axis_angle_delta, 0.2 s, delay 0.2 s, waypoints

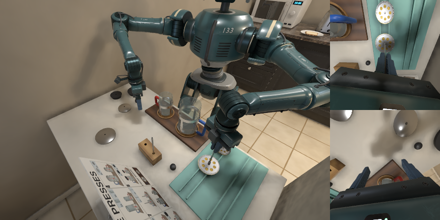R 430 -230 910, 0 0 -100, -68 -73 0, 90. L 509 210 948, 0 0 -100, 46 89 0, 5. Base. Camera 862 226 1424, -61 -40 -68, -55 83 0

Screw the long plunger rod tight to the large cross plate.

right position: 0.0 0.0 -0.1; rotation: -0.92 0.21 0.32 0.4
left position: 0.0 0.0 0.4; rotation: 0.00 0.00 1.00 42.6; gripper: 1.6
base: 0.0 0.0 0.0
